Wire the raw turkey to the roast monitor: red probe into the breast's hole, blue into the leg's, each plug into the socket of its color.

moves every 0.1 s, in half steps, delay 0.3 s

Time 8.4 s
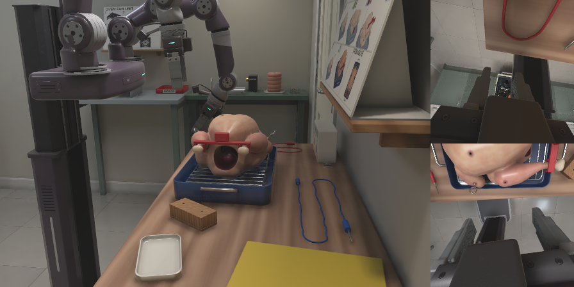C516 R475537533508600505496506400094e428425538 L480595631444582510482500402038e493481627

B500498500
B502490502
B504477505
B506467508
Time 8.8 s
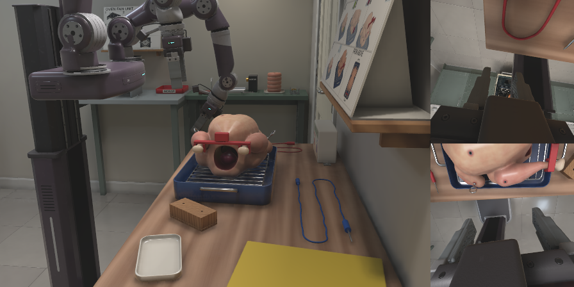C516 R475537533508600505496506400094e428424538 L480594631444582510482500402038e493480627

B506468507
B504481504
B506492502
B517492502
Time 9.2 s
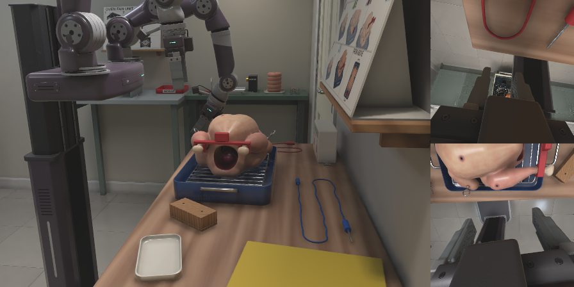C516 R477537525508600505497506400094e429425530 L480594623444582509484500401038e493480620

B531486504
B542480505
B547476505
B546476505
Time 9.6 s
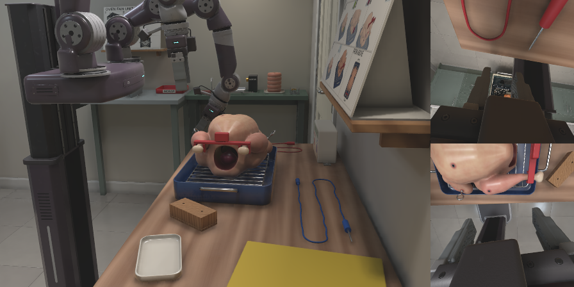C516 R480536521509600505498505400094e433424524 L483594619444583508485499401038e496480614

L498498498 B537480504
B523488503
B509495501
hold
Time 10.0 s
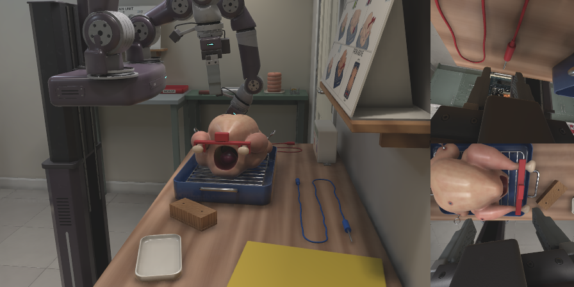C516 R502538508507600506499506400094e452425513 L503595607443582508486501401038e513480605

R492496505
hold
hold
hold
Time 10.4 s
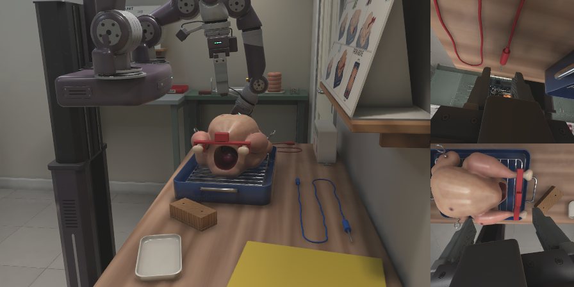C516 R504536508508600506500506400094e456424510 L505594606444582508486500401038e518480602

hold
hold
L492504501500500500493
L492510501500500500489
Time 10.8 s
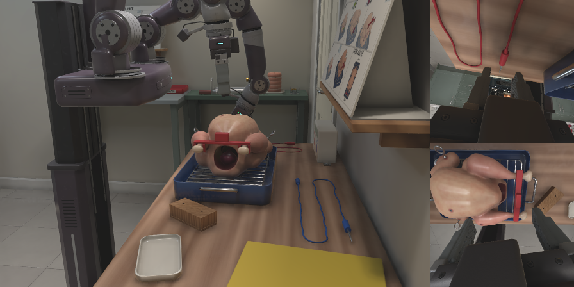C516 R505537508507600506500506400094e458425510 L506595606443582508486500401038e518480602

L490520501
L488528501
L484532502
L484532502
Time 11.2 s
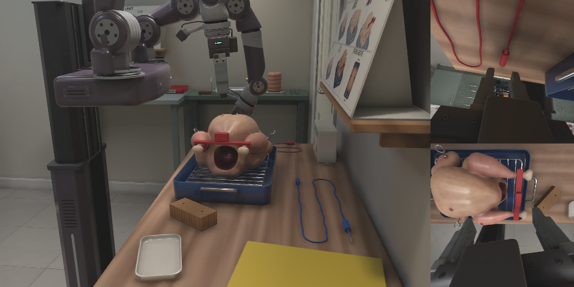C516 R504537508508600506500506400094e457424510 L505596606443582508486500401027e519481602

L486526502
L490520501
L494514501
L496508500
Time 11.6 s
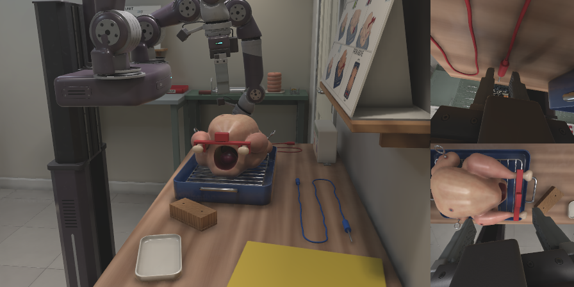C516 R505537508508600506500506400094e457424510 L502603606443582508486500401027e520487602

hold
L498504502500502498473
hold
L498504502500500500500
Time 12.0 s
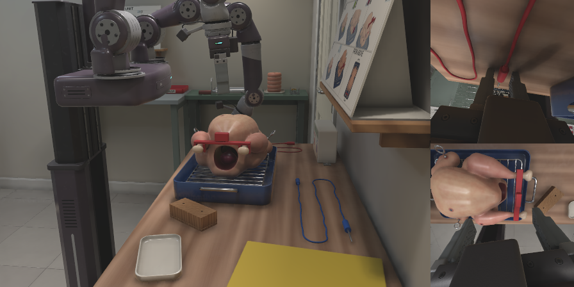C516 R505537508508600506500506400094e458424510 L501605606443582508486500401027e520490602

hold
hold
hold
L500498500
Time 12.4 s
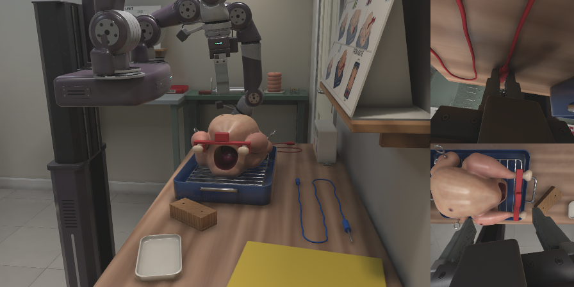C516 R505537508508600506500506400094e458424510 L501605606443582508486500401013e520490602

L500490500
L502476500498502496500
R498498500 L504462500495504491500
L504454496490510483500
L503448492487516475500
L506446485482524466500
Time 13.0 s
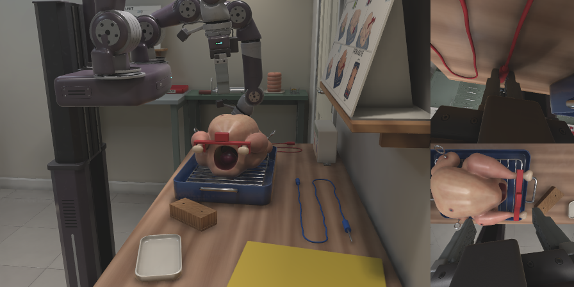C516 R505537508508600506500506400094e457425510 L502603606444583508486499401013e520487602

L509444477481530460500
L516442468483536460500
L522442463486540461500
L527442457488542461500
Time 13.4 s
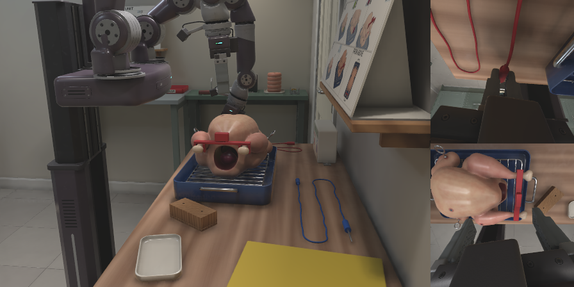C516 R505537508508600506500506400094e458424510 L504592604465594504471493405013e512467601

L531440452490542461500
L532438448492544463500
L536436446492544463500
L540434441492542463500
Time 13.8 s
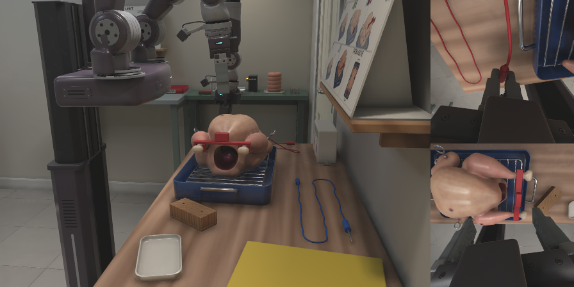C516 R505537508508600506500506400094e458425510 L509580595495600501443498418013e500451595

L541432439492542463500
L548430440494538462500
L551428438492536465500
L546428422481536470500
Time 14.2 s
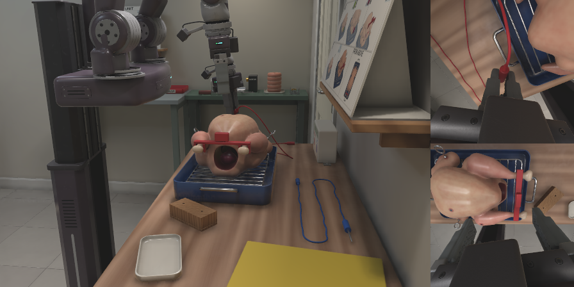C516 R505537508508600506500506400094e458425510 L516568585518598495423511437013e491443592

L533428404467538478500
L509428384454544485500
L484432375447550492500
L460446396447546496500
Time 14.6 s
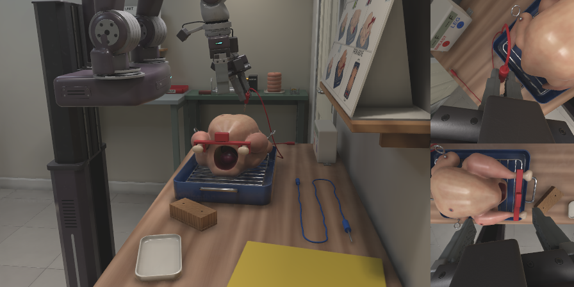C516 R505537508508600506500506400094e458425510 L527553571539590480414528458013e481436592

L442464428453540497500
L422488465460532499500
L407506492466524500500
Re502500500 L409520510474514501500e527538507
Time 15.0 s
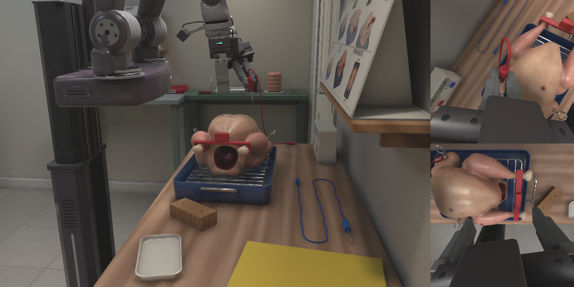C516 R505537508508600506500506400094e458425510 L524538546532571437405525480013e481433592

Re504500500 L420526519484508502500e517542510
Re504500500 L440522519490504503500e507534511
L461514514
L481508508498500500500
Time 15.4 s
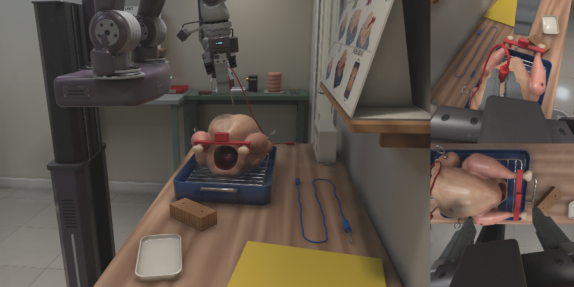C516 R505537508508600506500506400094e458424510 L509539543522556420403523489013e486438593

hold
hold
hold
L502502500
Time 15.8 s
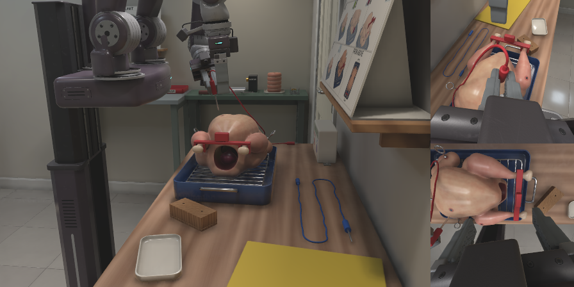C516 R505537508508600506500506400094e458424510 L500543546520552417403522490013e487443595

L506506499
L510510501
L510512501
L508512499
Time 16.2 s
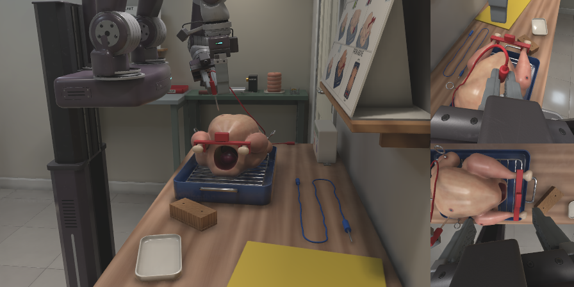C516 R505537508508600506500506400094e458424510 L500543546520552417403522490013e488444594

L504512500
L502510500
L500512502
L502516500
